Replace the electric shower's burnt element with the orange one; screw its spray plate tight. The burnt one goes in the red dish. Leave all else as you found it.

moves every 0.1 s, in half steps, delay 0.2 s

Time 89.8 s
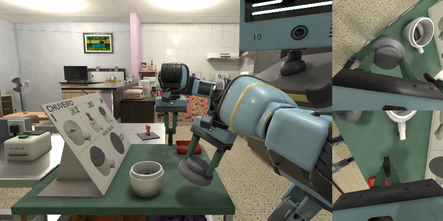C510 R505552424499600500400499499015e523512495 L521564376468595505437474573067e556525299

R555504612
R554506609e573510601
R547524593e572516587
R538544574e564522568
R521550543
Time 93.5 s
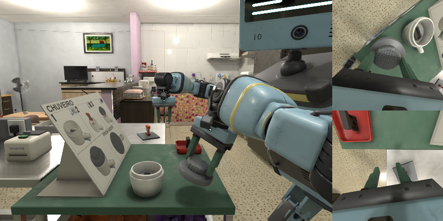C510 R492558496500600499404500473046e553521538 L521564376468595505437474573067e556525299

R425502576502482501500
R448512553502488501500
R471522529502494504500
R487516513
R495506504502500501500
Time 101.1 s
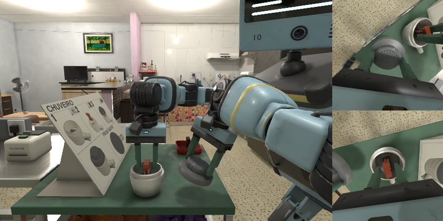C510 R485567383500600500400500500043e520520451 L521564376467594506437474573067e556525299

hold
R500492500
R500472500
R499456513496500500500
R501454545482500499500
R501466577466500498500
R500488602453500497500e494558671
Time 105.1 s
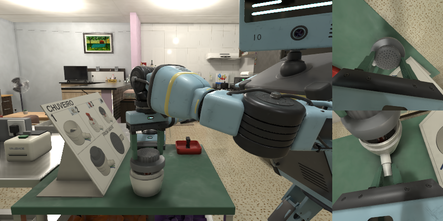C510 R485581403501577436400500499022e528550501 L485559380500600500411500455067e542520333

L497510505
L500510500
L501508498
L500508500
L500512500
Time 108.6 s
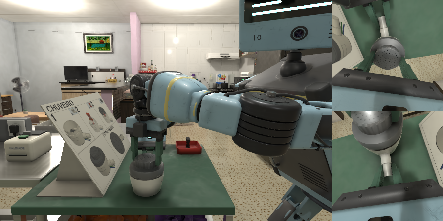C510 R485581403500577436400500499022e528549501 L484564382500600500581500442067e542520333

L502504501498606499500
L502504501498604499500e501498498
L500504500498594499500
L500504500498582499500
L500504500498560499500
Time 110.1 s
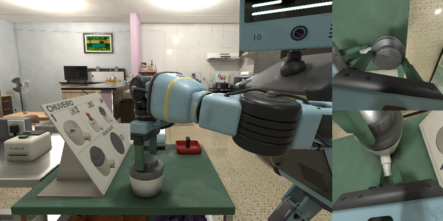C510 R485581403501577436400500499022e528550501 L484565382500600500477500403083e542520333

L499500502500384500500e500494504
L500500500500384500500
L500498500501384503500
L500500500502384501500
L500500500502386501500e498500503
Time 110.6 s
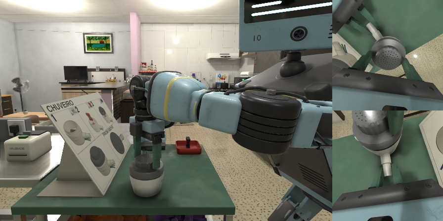C510 R485581403501577436400500499022e528550501 L484564383500600500574500433083e542519334

L500500500500386500500
L500500500500384500500
L500502500502384501500e501500498
L500498500502388501500
L501498498502404501500
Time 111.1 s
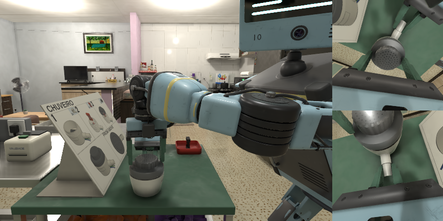C510 R485581403501577436400500499022e528550501 L484564383500600500593500536083e542521334

L500500500500424500500
L500500500500444500500
L500500500500464500460
L501500498500482500460
L500500500500494500460
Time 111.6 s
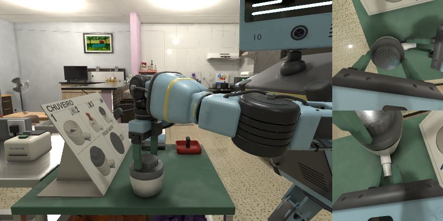C510 R485581403501577436400500499022e528549501 L484564383500600500537500593083e542521334

L499500502500500500490
L499500502500502500490
L502500501500500500490
hold
hold
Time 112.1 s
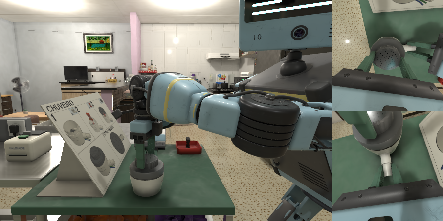C510 R485581403501577436400500499022e528549501 L484564382500600500529500596067e542521334

hold
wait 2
L500500500500526500500e502496497
L500502500500554500500
L500502500500582500500
L500502500498604499500e500496500
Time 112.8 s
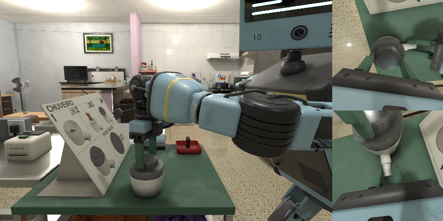C510 R485581403501577436400500499022e528549501 L484564382500600500542500591067e542521334

L500502500498614499500
L500502500498614499500
L500502500498614499500
L500502500498616499500e500494500
L500502500498616499500
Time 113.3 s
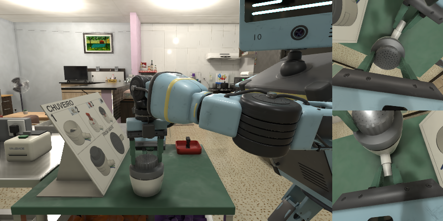C510 R485581403501577436400500499022e528549501 L484564382500600500599500514067e542521333

L500502500498616499500
L500502500497616498500
L500502500497616498500e500494504
L500502500497616498500
L500502500498614499500
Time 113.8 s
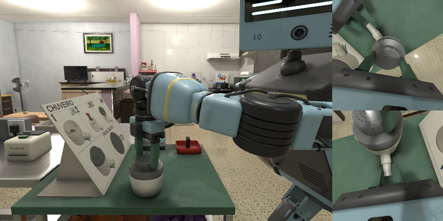C510 R485581403501577436400501500022e528550501 L484564383500600501547501412067e542520333

L500502500497600501500
L500502500497582501500
L500502500497560501500
L500502500497538501516e498494503
L500502500497518501500
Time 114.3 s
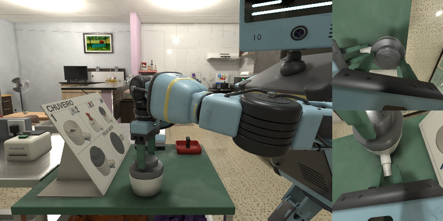C510 R485581403500577436400500500022e528550501 L484565382500600501468501405067e542520333

hold
hold
L500500500500496500500
L500500500500474500500
L500500500500444500500
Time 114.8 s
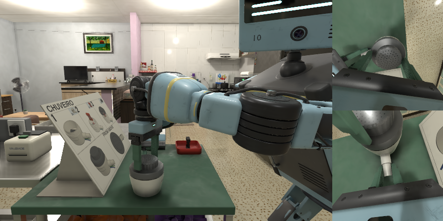C510 R485581403501577436400500499022e528550501 L484565382500600500457500410083e542520333

L500500500502416501500
L500500500502398501500e502496497
L500500500500392500500
L498498499499390502500
L500502500501390503500
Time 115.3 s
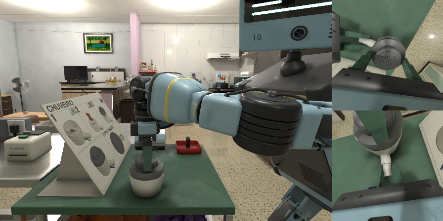C510 R485580403501577436400500499022e528549501 L484565382500600500535500406083e542520333

L500500500502390501500e502498497
L500500500502388501500
L500498500500388500500
L502500501500390500500
L500500500502390501500e497498501
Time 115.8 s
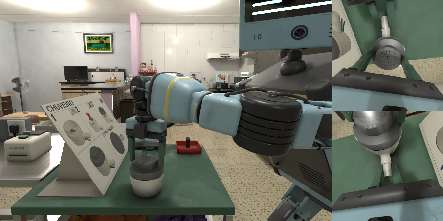C510 R485581403501577436400500499022e528549501 L484565382500600500599500486083e542520334

L500500500502390501500
L500498500502390501500
L500500500502390501500
L500502500500390500500e502498501
L500500500500390500500
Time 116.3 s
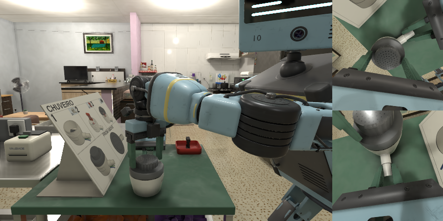C510 R485581403501577436400500499022e528550501 L484565382500600500569500572083e542521334

L500498500502392501500
L501500498502406501500
L501500498500424500500
L500502500500444500500e499494502
L499500502500464500460
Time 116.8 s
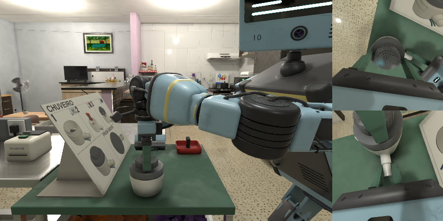C510 R485581403501577436400500499022e528550501 L484565382500600500480500598083e542522334

L500498500500482500460
L500500500500494500460
L500500500502500501460
L500500500500506500490
L499500502500526500490
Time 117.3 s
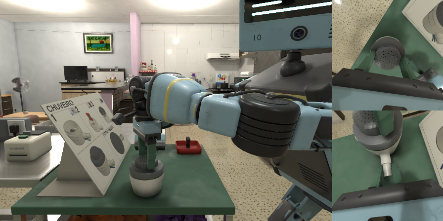C510 R485581403501577436400500499022e528550501 L484565382501600500457500590067e542521334

L501500503500550500490
L502500501500578500500
L502500501500602500500
L500500500498610499500
L499500502498610499500e501492503
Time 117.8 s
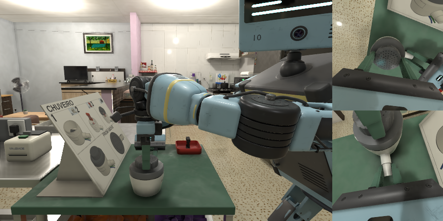C510 R485581403501577436400500499022e528550501 L484565382500600500503500600067e542521334

L501502503498612499500
L502502501498612499500
L500502500498612499500
L500502500498612499500e500494500
L500502500498610499500
